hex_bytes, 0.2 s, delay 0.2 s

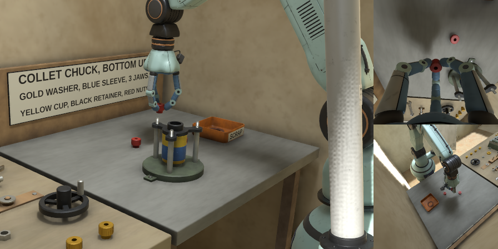R -53 320 1232, -1 100 0, 49 0 -87, 19, tips 0 -17 146, 15 9 146, -15 9 147. Base. Camera 434, 2 29 96, 100 -6 0

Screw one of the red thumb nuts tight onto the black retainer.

7EC9E97548067FD723F82800800800800800800800800800800800800
